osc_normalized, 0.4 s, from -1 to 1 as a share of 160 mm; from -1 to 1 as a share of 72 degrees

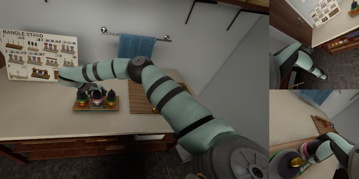R 612 -175 70, 1 -1 -100, 0 -100 1, 52, tips 13 8 104, 18 73 105, 3 72 106. L 337 401 305, 0 0 -100, -100 0 0, 81, tips 13 10 103, 18 -89 104, 3 -90 105. Base. Head -37 31. Camera 189 -52 520, 55 -51 -66, -58 -80 14

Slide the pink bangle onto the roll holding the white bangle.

[0.000, -0.005, -0.004, -0.001, 0.001, 0.007, -0.35, -0.005, -0.101, 0.012, 0.004, 0.076, 0.006, -0.001, 0.050, 0.007, 0.000, 0.000, 0.000, 0.000, 0.000, 0.000, -1.00, 0.000, 0.000, 0.000, 0.000, 0.000, 0.000, 0.000, 0.000, 0.000, 0.000, 0.000, 0.000, 0.000, 0.000]
